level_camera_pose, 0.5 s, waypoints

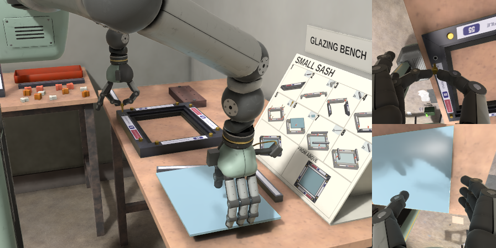R 84 471 803, -7 98 19, 31 20 -93, 99, tips 0 -59 145, 23 58 147, 0 58 147, -23 58 147. L -229 476 1461, -1 100 0, 100 1 0, 6, tips 0 14 129, 23 -78 145, 0 -10 131, -23 -79 145. Base. Camera 548, 0 35 94, 100 1 0
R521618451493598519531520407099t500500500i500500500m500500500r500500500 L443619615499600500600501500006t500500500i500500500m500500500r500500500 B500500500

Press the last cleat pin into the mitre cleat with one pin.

R521618451494598519531520407100m500501500 L442619616500600500600500500000t500492495m500512493 B500502499
